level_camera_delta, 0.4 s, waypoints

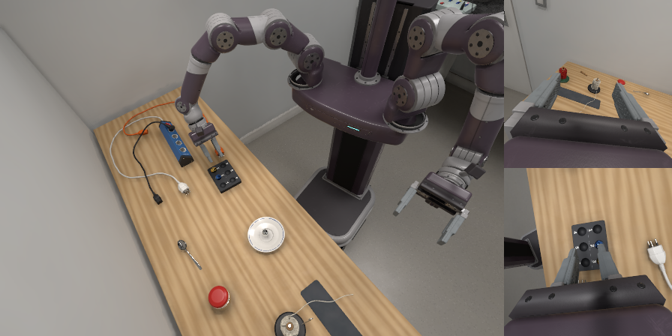R -245 804 658, 30 85 -43, -85 3 -53, 35. L 312 623 261, -69 16 -70, -72 -5 69, 94. Base. Camera 1719, -10 80 59, 99 12 0

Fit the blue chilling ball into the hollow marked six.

R481542492498496501500 L500500500500500500500
